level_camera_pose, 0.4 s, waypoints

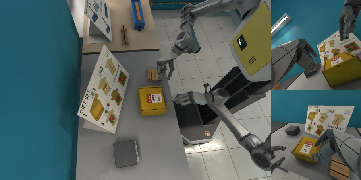R 208 765 481, 7 79 -61, -99 0 -12, 16, tips 15 28 134, 17 74 135, 7 47 80, -11 44 71. L 268 790 345, -79 61 -7, 60 79 14, 16, tips 15 -28 134, 16 -73 135, 7 -47 80, -11 -44 71. Base. Camera 1734, 4 89 46, 100 -5 0
R552691370507579439401500488016t500500500i500500500m500500500r500500500 L567697336421561493560579514016t500500500i500500500m500500500r500500500 B500500500

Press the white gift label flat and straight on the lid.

done
